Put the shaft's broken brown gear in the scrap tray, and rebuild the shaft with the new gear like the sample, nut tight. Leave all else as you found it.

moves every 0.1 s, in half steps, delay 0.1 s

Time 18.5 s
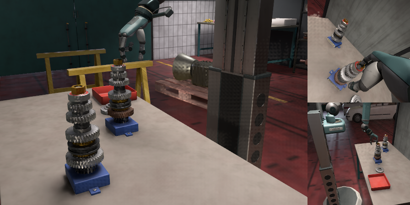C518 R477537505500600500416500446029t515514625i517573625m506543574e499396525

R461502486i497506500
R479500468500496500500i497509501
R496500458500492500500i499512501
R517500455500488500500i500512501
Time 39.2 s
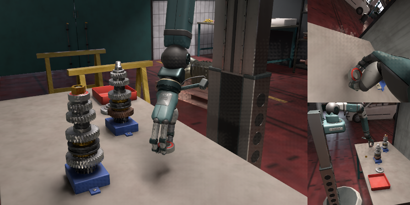C518 R506586427500600500460500408042t515517624i521574625m504573625e527452486

R504554495
R500542500
R498530501t501515498i499490498m501495499
R498514501t500505500i500497500m500498500
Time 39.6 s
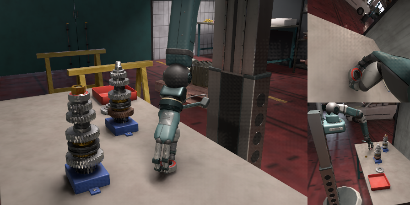C518 R506596426500600500461500408042t515517624i521574625m504574625e528463488

R500502500t500499500i500501500m500501500
R500500500t500497500i500503500m500503500
R500498500t500496500i500505500m500505500
Rt500489500i500513500m500513500
Rt500492500i500510500m500511500
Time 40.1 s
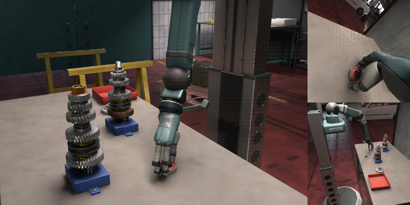C518 R506596426500600500461500408051t515512625i521578626m504578626e528463488

Rt500496500
Rm500502500
R498496501
R497478507
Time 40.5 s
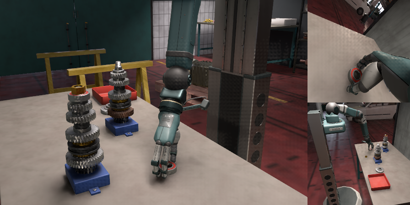C518 R506596426500600500461500408066t515506625i521587626m504587626e528463488

R493458516500502500500
R481442535500506500500
R472432554502510499500t500493500i500507500m500507500
R465432570502512499500t500491500i500509500m500509500
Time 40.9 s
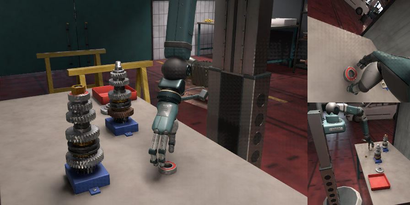C518 R503586432500600499458499409066t515506625i521587626m504587626e524448487

R460438577500514500500
R457440581500516500500
R457442584502516499500
R455444585502518499500
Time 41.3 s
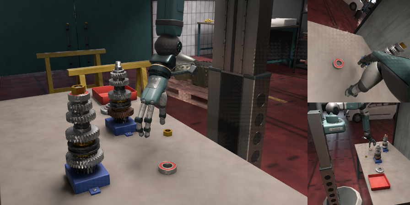C518 R495572448500600499448499415083t515498625i521596626m504596626e515431492

R454444583502518499500
R455444585502518499500
R454446583500518500500
R456452579500518500500
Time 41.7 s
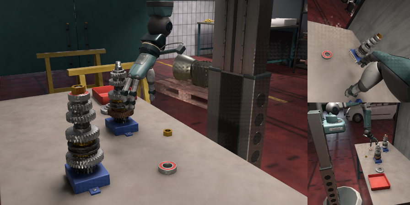C518 R486559466500600500436500423083t515497625i521596626m504596626e507418501

R460460573502518499500
R464470561502516499500
R469480553500514500500
R470492551500514500500
